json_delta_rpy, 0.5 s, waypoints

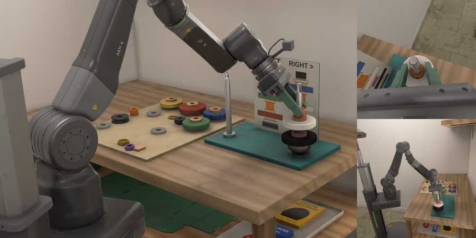R 510 -414 141, 2 -64 -77, -100 -4 0, 38. Base. Camera -926 -705 617, 87 38 -32, 38 -92 -6

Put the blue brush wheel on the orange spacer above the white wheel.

{"arm": {"position": {"x": 34.9, "y": 81.8, "z": 60.4}, "rotation": {"roll": -0.2, "pitch": -0.4, "yaw": 1.6}, "grip": 0.44}, "base": {"forward": 0.0, "left": -0.1, "turn_left": 0.0}}
